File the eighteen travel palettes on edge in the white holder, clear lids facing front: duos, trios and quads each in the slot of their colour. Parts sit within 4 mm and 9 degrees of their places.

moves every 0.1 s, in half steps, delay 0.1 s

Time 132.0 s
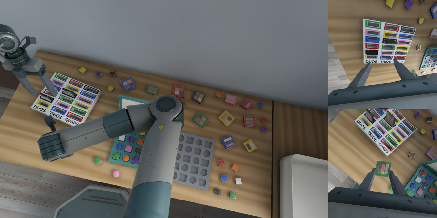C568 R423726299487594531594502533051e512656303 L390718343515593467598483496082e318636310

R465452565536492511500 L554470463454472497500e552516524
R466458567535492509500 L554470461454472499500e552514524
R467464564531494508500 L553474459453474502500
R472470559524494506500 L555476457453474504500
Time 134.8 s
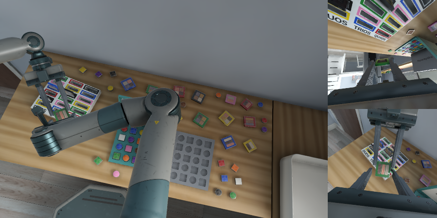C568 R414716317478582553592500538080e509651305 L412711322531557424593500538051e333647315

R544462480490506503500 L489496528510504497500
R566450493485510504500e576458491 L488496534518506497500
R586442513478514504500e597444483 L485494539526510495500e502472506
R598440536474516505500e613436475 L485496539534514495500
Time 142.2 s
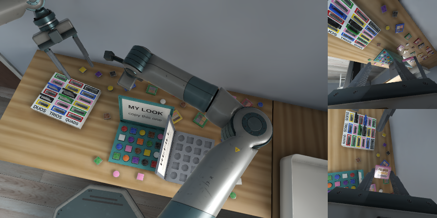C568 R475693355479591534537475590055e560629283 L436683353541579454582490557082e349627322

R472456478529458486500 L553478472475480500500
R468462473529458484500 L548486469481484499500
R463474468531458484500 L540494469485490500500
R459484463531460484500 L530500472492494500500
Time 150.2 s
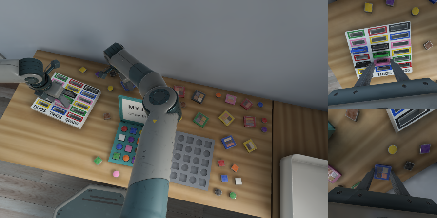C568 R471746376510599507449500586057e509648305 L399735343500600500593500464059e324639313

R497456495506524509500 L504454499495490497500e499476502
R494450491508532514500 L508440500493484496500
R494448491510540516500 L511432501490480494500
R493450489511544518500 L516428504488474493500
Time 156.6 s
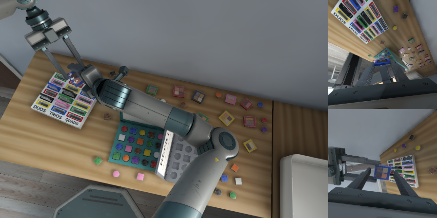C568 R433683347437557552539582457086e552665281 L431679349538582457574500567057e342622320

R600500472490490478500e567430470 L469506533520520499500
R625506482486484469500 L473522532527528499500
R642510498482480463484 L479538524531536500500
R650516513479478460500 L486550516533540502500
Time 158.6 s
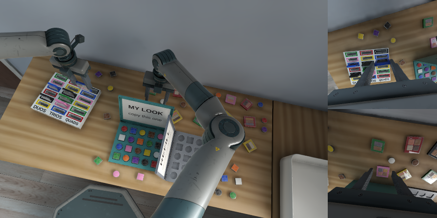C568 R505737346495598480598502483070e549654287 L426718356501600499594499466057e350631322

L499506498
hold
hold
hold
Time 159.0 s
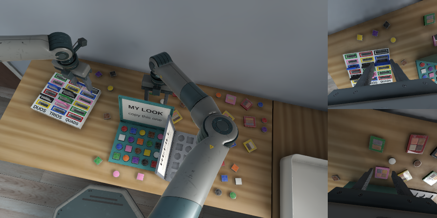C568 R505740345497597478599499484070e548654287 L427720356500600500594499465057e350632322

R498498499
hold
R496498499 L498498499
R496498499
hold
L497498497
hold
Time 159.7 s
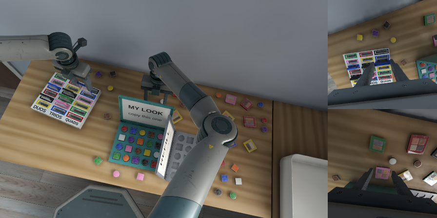C568 R505740346497597478599499484070e548655288 L426720356501600500594499465057e350632322

hold
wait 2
R499502496 L500506500
R500508494 L500518500502502501500
R500518492501498502500 L500534500e513518501
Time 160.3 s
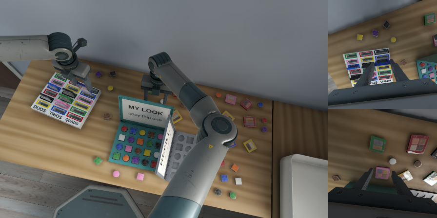C568 R505740345497597478599499484070e548655288 L426720356501600500594499465057e350632322

R501526489 L500548500e517524502
R501530487 L500556500
R499528488 L499558498
R500522492 L499552498
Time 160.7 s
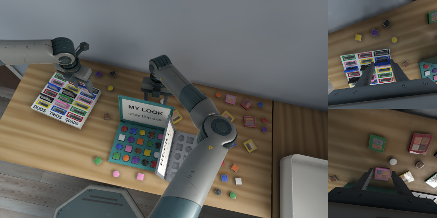C568 R505743344496597478599500485070e548657287 L426726357500600500593500464057e352635323

R498514494 L498544499
R499508496 L498530499
L499518498
hold
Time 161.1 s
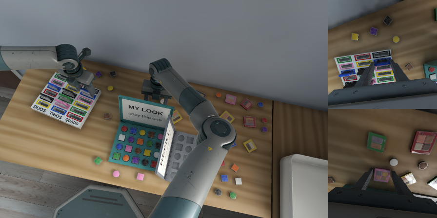C568 R505747343496597478599500485070e548658286 L426735357500600500593500464057e353640322

hold
R499498498500500500476 L499500498500500500510
L499500498500500500508
hold
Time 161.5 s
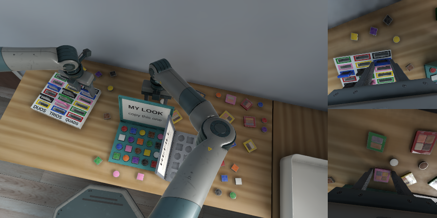C568 R505747343496597478599500485070e548658286 L426735357500600501593500464067e353640322

hold
hold
hold
hold
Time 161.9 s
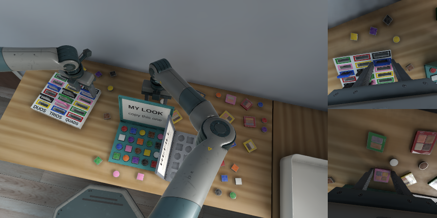C568 R505747343496597478599500485057e548658286 L426735357500600501593500464065e353640322

hold
R499496498 L498496499
R498488501500502500500 L498488499
R499474502502506501500 L499476498499498498500
R500454508505514503500 L501456498499492496500
R501434512507524504500 L503438495496486493500
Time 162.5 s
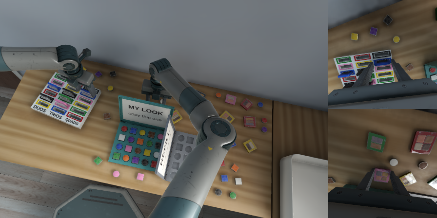C568 R505745344496598478599501483057e549657286 L426734357500600500593500464065e352639322

R502420516508536506500 L504422493493478487500e475468498
R502412516508544508500 L508414490490472484523e468466496
R502410516509548510500 L513412486487466481500e466470494
R503408518509550512500 L520414480484464479500e474476496
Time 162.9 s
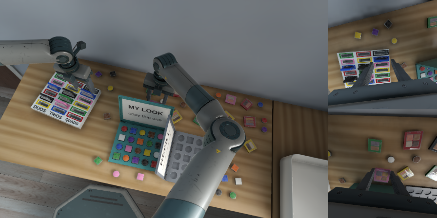C568 R505735346490598483595504469057e553653284 L427724356505600498596494473077e349635322

R503408518507550513500 L526418475480462480500
R502408516506552515500 L534424471480460480500
R501410512506550515500 L540430465478460481500
R501408510504550515500 L548438461478462481500
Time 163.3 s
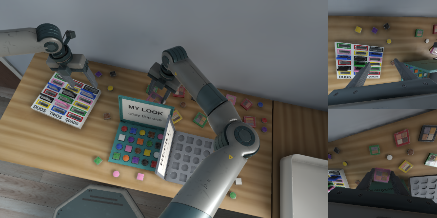C568 R506721349480598492582512445057e560648280 L431711353517598491598483494088e344631321

R502408506503550518500 L552444455477462481500
R502408499501550518500 L558452452475462482500
R502410491501550520500 L561460449475462482500e504510501
R501412481499550521500 L565468446473464482500e504508501
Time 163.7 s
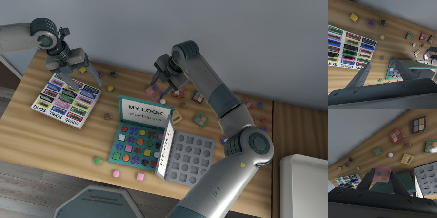C568 R506708350471596500563520425057e566644275 L439702347529594485595474517088e342630321

R499420465499548521500e550480446 L566474444473464482500e508516500
R497432449496548524500 L568478443471464485500e511524501
R497450435496548524500 L568482443469464485500e515528502
R496470422494546526500 L568486443467466486500e513530501
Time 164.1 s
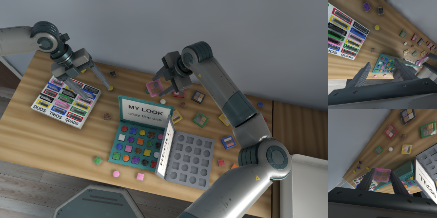C568 R506694345460591510535525410057e577640263 L451698338542588478585470542088e343633321

R497490416492546527500 L568490443467466486500
R494504413491544527500 L568488443467468486500
R493514411491544529500 L568490443465468486500
R491522411489544530500 L568490443464470487500
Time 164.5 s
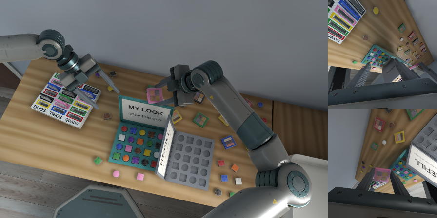C568 R506692333452586518508525404057e586641247 L462696329553580472574473562088e345637321

R491526411489542530500 L568490445464470489500
R490528414488542532500 L570492443462472489500
R488528414488540532500 L571494447462472489500
R482528416486540533500 L571496447462472489500e529540499
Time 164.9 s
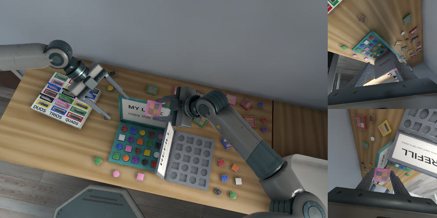C568 R505697320444578526481519404057e592642230 L473695321562571466561483577088e349643321

R470522425486536533500 L571498448465476491500e535538499
R457516439487534530500 L570500451469480492500e539534500
R450506459488526526500 L563502457476486494500
R449498478490520519500 L553502466483490496500
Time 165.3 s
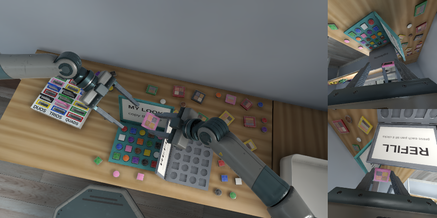C568 R502700310438571532462508408057e594642220 L483695314569562463551494586088e353647321

R457494493 L533502477
R468494498498506507500 L519502487495496497465
R480496501
L499498496
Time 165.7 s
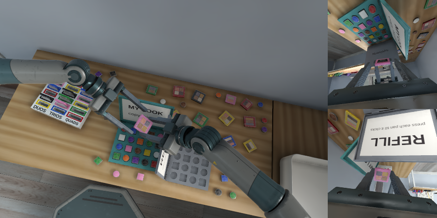C568 R495700307435567535454501411057e594643220 L490696310572558461547500588062e357650321

hold
hold
R494496500 L501496498500500500494
hold
hold
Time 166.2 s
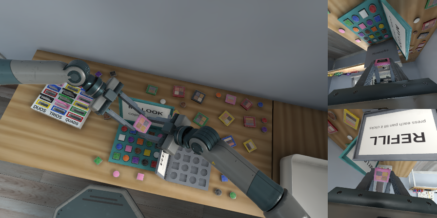C568 R495700307434567535454501411057e594643220 L490696310572558461547500588057e357650321

L501498498
hold
hold
R494498500502500499511
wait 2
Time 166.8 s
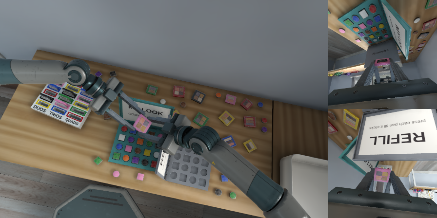C568 R495700308434567535453501411068e594644220 L490696310572557461547501588057e358650321

hold
R503494497500498500518 L494496502502500499500
R511490493499498498500 L486496504
R523482492502494493500 L476496510504502501500
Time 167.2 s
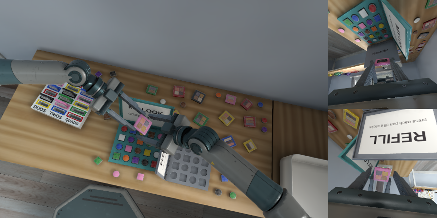C568 R495700307434567535454501411086e594643220 L490696310572558461547500588057e357650321

R536474495505488488500 L463494518509504502500
R540470504510480481500 L451494525515508502500
R539468517514472474500 L442494530521514503500
R535472530515468469500 L434494534526518506500
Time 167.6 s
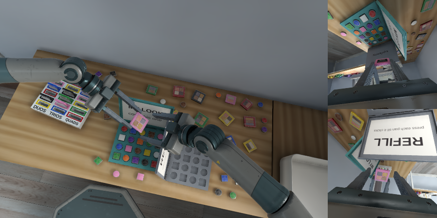C568 R500697307437570533460507409086e595641219 L485695313571560463549496587057e353648321

R528474542514464467500e491492560 L432494534531520507500
R523478550514462467500e484498574 L435492535533522508500
R518480555514460467500e480502582 L435492535533524508500
R515482556513458470482e475504587 L435494535533526508500
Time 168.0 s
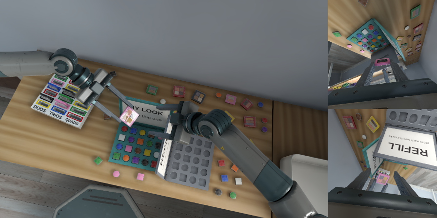C568 R505693314443578527481519404086e593640228 L475695319565568466558484580057e348643321

R513484559513458470500e472500590 L435494535534526510500
R511486559511458470500 L435496537532528510500
R509486560511458470500 L435494537532528510500
R509486560509456471500 L435494537530528511500
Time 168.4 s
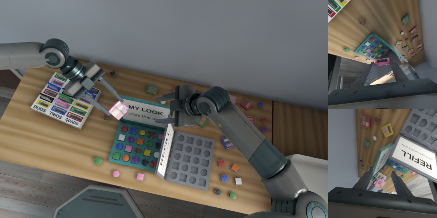C568 R507691323451585520506527404068e589640242 L465694325556577470570475567057e345637321

R509488560509456471500 L435494535530528511500
R509490560508454473500 L435494535530530511500e487468499
R509492560508454473500 L435496535528530511500e492466500
R511498559506454474500 L437498537528532511500
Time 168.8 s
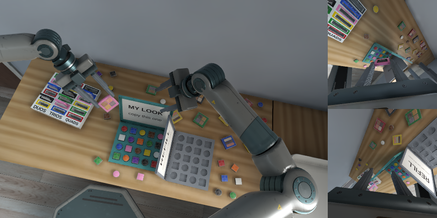C568 R509690333459590513533528410068e582639255 L455694330548584475581470551057e342632320

R515504558504454476500 L437498537526532512500
R516512554502452477500 L435502537526532514500
R519520549503452479500 L435504537524532514500
R519530541501452479500 L437508537524532514500
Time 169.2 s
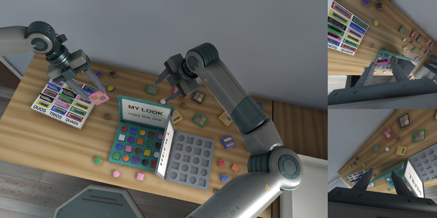C568 R511691342469595506558524422068e575637267 L445694336538590480590469531057e340628320

R521538534501452479500 L439514534522532515500
R521544526499450480500 L441518534522534515500
R521550517497450480500 L443524533521534515500
R521554509495450483500 L444532531521534517500
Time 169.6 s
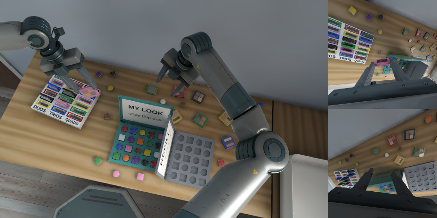C568 R515697348478598498579516441068e568638274 L436696342528595485596474511057e339627320

R519556501495450483500 L449540528519534518500e509498504
R519556495494450485500 L455548524519534518500e514500505
R518556491492450486500 L462552522517534518500
R517556487490450486500 L469558516517534518500
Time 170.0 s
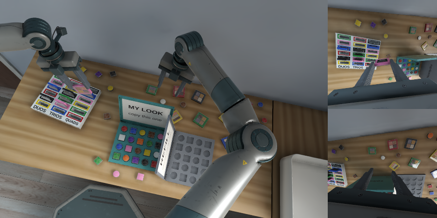C568 R518706348488599491593508464068e564640278 L428703347516598491598483491057e339626320

R517556485491450488500 L474562513515534519500
R516558483489450488500 L482564509513532517500
R516556481487450489500 L487562505510528516500
R515556479485450489500 L492552502509522512500
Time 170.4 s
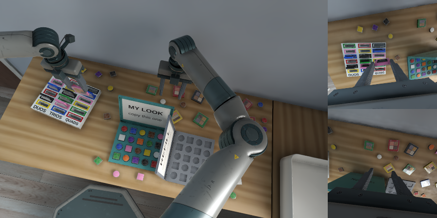C568 R521715346498599483600500490068e560643282 L425713349506600496596494473057e343629321

R515554478485450491500 L494540502506516509500
R514556476483450492500 L496526499
R514554476484450494500
R514556476482452494500
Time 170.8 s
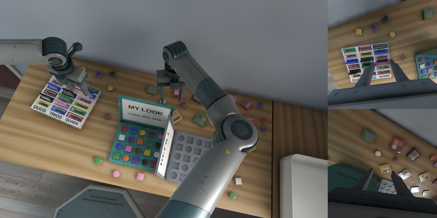C568 R523724343509597476598496517068e556646284 L424719350501600499594499465057e346632321

R514554476480452495500
R515554478478454495500
R511550479479456497500
R511544480481464499500
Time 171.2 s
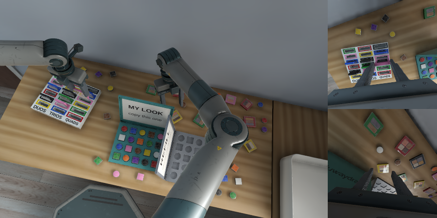C568 R525732340517594470592496539068e552649286 L424719350501600499593499464057e346632321

R508534483487472499500
R507522488491482498500
hold
hold
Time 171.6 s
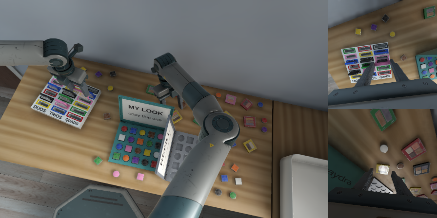C568 R527739338523591465583500555068e548653288 L424719350501600499593499464057e346632321

R499500496500498500500
R498498499
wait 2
R501502496 L498506499
R502508493 L498518499
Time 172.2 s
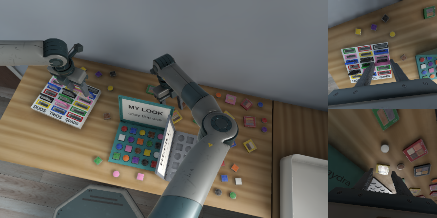C568 R527739338524591465582500557068e548653288 L424719350501600499593499464057e346632321

R507518488 L498534499501502502500
R509526485 L498548499e513524501
R511530485 L498556499
R509530485 L498558499502500499500
